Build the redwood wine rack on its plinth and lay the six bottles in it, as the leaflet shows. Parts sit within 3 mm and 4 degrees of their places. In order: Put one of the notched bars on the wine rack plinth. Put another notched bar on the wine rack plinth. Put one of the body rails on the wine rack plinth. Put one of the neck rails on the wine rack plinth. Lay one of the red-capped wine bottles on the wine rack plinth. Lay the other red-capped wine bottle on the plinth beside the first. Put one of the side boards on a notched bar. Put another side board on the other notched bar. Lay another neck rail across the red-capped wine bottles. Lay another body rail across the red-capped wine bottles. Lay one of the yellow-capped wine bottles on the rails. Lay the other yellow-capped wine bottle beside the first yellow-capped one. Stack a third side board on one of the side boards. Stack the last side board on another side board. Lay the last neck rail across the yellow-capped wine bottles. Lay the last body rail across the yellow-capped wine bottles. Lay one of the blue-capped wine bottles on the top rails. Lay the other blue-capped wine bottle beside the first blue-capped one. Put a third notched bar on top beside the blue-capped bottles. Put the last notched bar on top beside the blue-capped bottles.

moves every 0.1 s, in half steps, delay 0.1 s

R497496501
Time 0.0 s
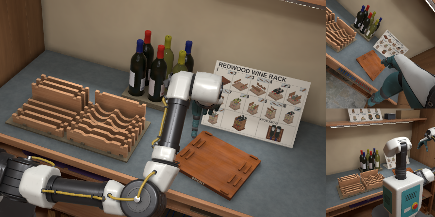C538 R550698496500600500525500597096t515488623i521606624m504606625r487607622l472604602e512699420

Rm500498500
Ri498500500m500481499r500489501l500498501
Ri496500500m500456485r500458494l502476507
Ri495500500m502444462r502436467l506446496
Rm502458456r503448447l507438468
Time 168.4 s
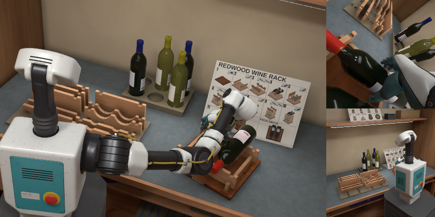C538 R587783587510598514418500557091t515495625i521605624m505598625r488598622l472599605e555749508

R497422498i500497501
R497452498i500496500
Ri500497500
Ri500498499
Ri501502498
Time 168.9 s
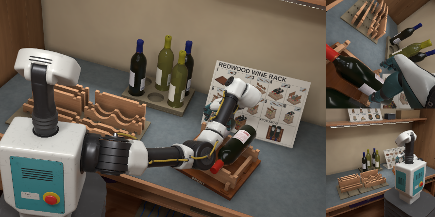C538 R587771587509599514418500557086t515496625i520595627m505598625r488598622l472599605e557744510

hold
Ri500503498m499499500
Rt500498500i499504499m499486498r500493500l500498501
Rt500495499i496506499m500459483r500469493l502480505
Rt500494499i495507499m502452464r501448471l506451495
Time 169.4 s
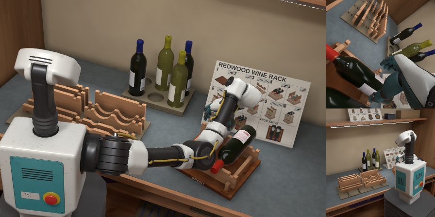C538 R587771587509599514418500557085t515494625i520599625m504590624r488594622l472597606e557744510

Rt500494499m503463453r502452450l507443468
Rm502484466r502474456l504464453
Rr501493476l501488463
Rm500499495l499501481
Rr500500498l501500496
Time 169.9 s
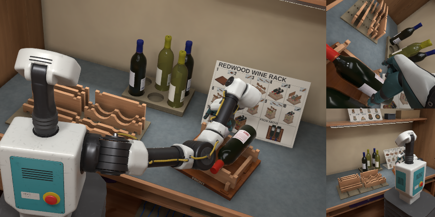C538 R587771587509599514418500557071t515488623i516604624m506544575r490540571l479539565e557744510

Rr500500498l501500498
Rr500500498l501500498
Rr500500498l500500498
Rt500502501i500499500r500501497
R494494498502502501500t499517502i499488501
R493492500502508501500i499488501
R490490501502516501500t500513501i499491500
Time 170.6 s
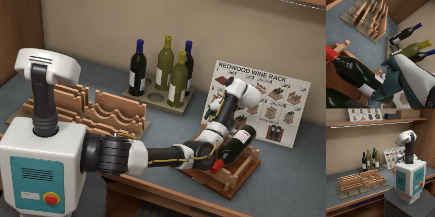C538 R587771587509599515418499557060t515495624i515596626m506544574r490540566l479539560e557744509

R486488503502524501500i500492499
R481486504501530503500i500491499
R477486506501536503500t500500498i500490500
R472488510502538504500t500506499i500488500
R471490512502540504500t500508499i500488500
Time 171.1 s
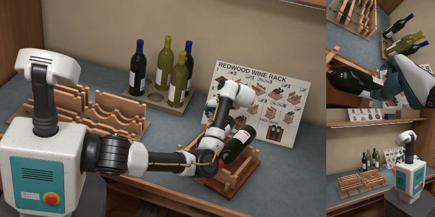C538 R583769589511599513433498574042t515505625i515581625m506544574r490540566l479539560e559747503

R469490513502540504500t500510500i500488500
R468492515502540504500t500510500i500495500
R466494515502540504500t500510500i500495500
R464496517502540504500t500510500i500496500
R464498517502540504500i500498500
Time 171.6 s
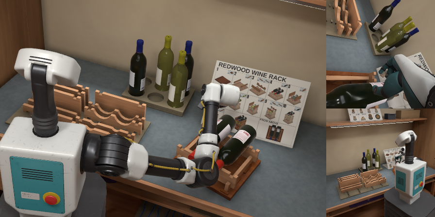C538 R576768592511599510461495592021t515520625i515568626m506543574r490540566l479539560e559751497

R463500519502540504500t501509498i502488497m500500499r500500499l500501499
R461502519501538503500t500505500i500499500m500500501r501500500l500501500
R461504519501538503500t501511497i502489497m500500499r500500499l500500499
R463502519501534503500t502522493i503481492m500500497r500500497l500500497
R470502516501528503500t500504499i500497499m499500500r499500500l501500500
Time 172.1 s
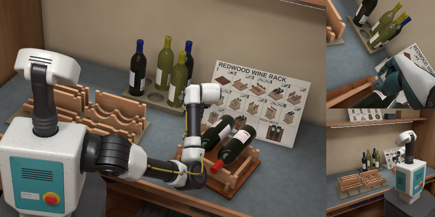C538 R568769597511599508492493599004t516532623i517558624m506543573r490540565l479539559e551761501

R480500508502518501500t499492503i498511504m500500502r500500501l500500501
R489500502m500500502
Ri498509502m500500501l500500501
R498496499
hold
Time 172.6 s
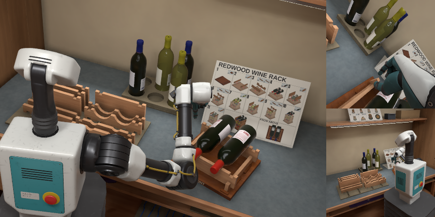C538 R565769599511599507503492600010t515529625i515564626m506543574r490540566l478539559e545765505

B500500501
B500500507
B500500518
B500500532
B500501544
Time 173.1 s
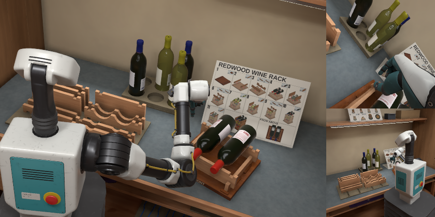C538 R560769603511599508499492600011t515528625i515565625m506543574r490540566l479539559e544765508

B500501555
B500501564
B500501571
B501501576
B501500579
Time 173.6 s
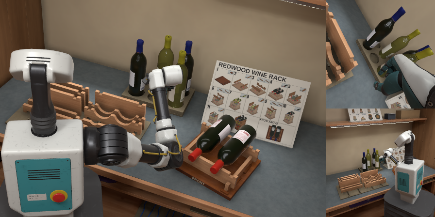C538 R528769625509599510477492597011t515528625i515565625m506543574r490540566l479539559e534765527

B500500580
B500501579
B500501574
B500501569
B500501560
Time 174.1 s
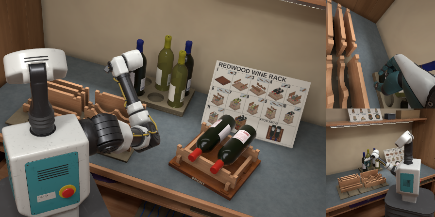C538 R480769643506599512451493587011t515528625i515565625m506544575r490540566l479539559e513765551

B500501550
B500500539
B500500527
B500500514
hold
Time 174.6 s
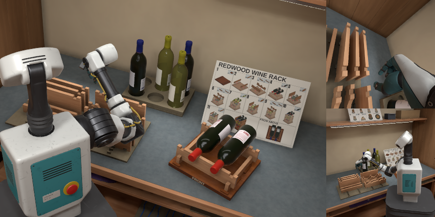C538 R454769646504599512439493579011t515528625i515565625m506544575r490540566l479539559e498765561

hold
B500500500
R492498497500506500500
R483498496499512502500
R471500493499520502500
